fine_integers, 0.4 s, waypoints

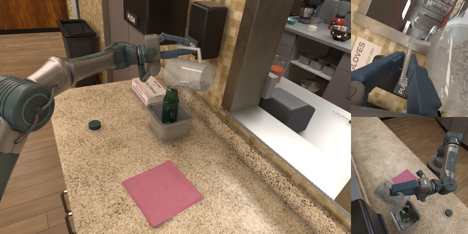R 767 324 382, 93 -34 15, 10 -16 -98, 13. Camera 304 -372 668, 44 69 -57, 87 -48 9
76678,32386,38169,-10142,12974,-16361,1301

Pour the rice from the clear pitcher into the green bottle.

73423,30758,38021,-7404,11600,-15524,0
